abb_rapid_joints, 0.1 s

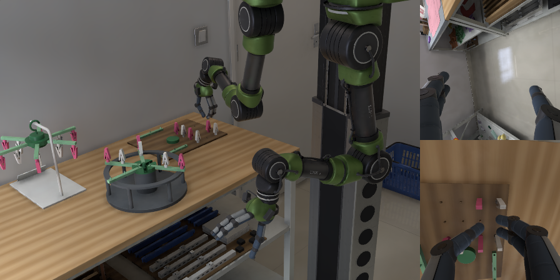R joints 95 14 94 17 -79 153, 65 -727 106, -2 10 -99, -40 91 10, 18, tips 0 -18 145, 12 18 146, -12 17 146. L joints 0 -20 130 0 -105 0, 431 220 125, 71 0 -71, -71 0 -71, 126, tips 0 75 145, 12 -74 147, -12 -74 147. Torso joints 695. Base. Camera 967 1251 955, -38 -83 -41, -90 44 -5
T_ROB_R: MoveAbsJ [94.8,14.2,94.3,16.8,-78.7,152.9], vmax, fine, tool0;
T_ROB_R: g_MoveTo 18.4;
T_ROB_R: Set_thumb [0.0,-18.1,145.4];
T_ROB_R: Set_index [11.5,17.6,146.3];
T_ROB_R: Set_middle [-11.5,17.3,146.5];
T_ROB_L: MoveAbsJ [-0.1,-20.0,129.8,-0.1,-104.7,0.3], vmax, fine, tool0;
T_ROB_L: g_MoveTo 126.1;
T_ROB_L: Set_thumb [0.0,75.2,145.4];
T_ROB_L: Set_index [11.5,-74.1,146.5];
T_ROB_L: Set_middle [-11.5,-74.1,146.5];
Set_torso [694.9];
Set_base [0.0,0.0,0.0];

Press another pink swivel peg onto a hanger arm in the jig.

T_ROB_R: MoveAbsJ [95.4,16.7,87.7,13.2,-72.8,156.5], vmax, fine, tool0;
T_ROB_R: g_MoveTo 18.8;
T_ROB_R: Set_thumb [0.0,-17.6,145.2];
T_ROB_R: Set_index [11.5,17.0,146.2];
T_ROB_R: Set_middle [-11.5,16.6,146.4];
T_ROB_L: MoveAbsJ [-0.1,-20.0,129.8,-0.1,-104.7,0.2], vmax, fine, tool0;
Set_base [0.1,0.1,0.0];
